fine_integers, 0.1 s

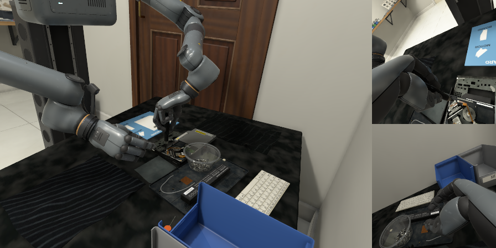R 515 -104 642, 30 81 -50, 94 -34 1, 8, tips 17 29 123, 25 64 125, 6 44 75, -13 40 67. L 450 57 616, 1 -5 -100, 71 71 -3, 8, tips 16 -34 123, 24 -58 124, 6 -59 124, -14 -43 56. Base. Camera 883 -468 960, -50 74 -44, 81 59 7
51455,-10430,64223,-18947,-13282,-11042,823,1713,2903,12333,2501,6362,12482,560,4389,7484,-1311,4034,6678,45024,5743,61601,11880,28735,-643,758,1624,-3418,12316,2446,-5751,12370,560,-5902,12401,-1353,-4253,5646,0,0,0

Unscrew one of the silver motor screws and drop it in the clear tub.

51459,-10439,64224,-18936,-13296,-11038,836,1690,2932,12340,2498,6320,12467,560,4391,7437,-1321,4013,6650,44831,5496,61588,4820,30549,-478,0,2199,-7012,10516,2249,-3785,11407,560,-3999,11376,-1340,-4239,5664,2,2,-1
